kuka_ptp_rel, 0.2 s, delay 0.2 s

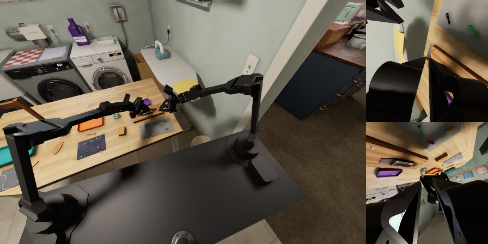R joints 36 20 105 91 30 -103, 444 -66 144, 28 82 -50, -92 38 12, 20. L joints 40 34 83 65 27 -2, 490 7 118, 28 -76 -58, -1 60 -80, 6. Camera -135 -24 701, 60 -20 -78, -32 -95 0

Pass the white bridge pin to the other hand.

R: PTP_REL {A1 0.30, A2 -2.95, A3 3.36, A4 1.01, A5 -1.11, A6 -3.74}
L: PTP_REL {A1 -1.38, A2 0.80, A3 -1.87, A4 -4.60, A5 0.57, A6 -13.94}
L: GRIP(0.0)
